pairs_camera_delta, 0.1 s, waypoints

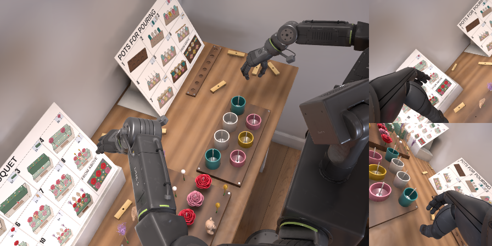R 249 -171 1444, -1 60 80, -99 9 -8, 32, tips 13 17 104, 20 62 105, 5 61 105, -8 34 55, -18 33 50. L -156 78 1019, 4 59 80, 83 43 -36, 81, tips 13 10 103, 18 -89 104, 3 -90 105, -11 -90 102, -24 -88 86. Base. Camera 1993, -4 -59 -81

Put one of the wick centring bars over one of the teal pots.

R: position x=+23 y=-69 z=+62 rotation rx=+0.8 ry=+13.4 rz=+14.7 grip=+1 thumb thumb_x=+0 thumb_y=-1 thumb_z=+0 index index_x=+0 index_y=+0 index_z=-1 middle middle_x=+0 middle_y=+0 middle_z=+0 ring ring_x=+0 ring_y=+0 ring_z=+0 little little_x=+0 little_y=+0 little_z=-1 | L: position x=+0 y=+1 z=+0 | base forward=+0 left=+0 turn_left=+0.0
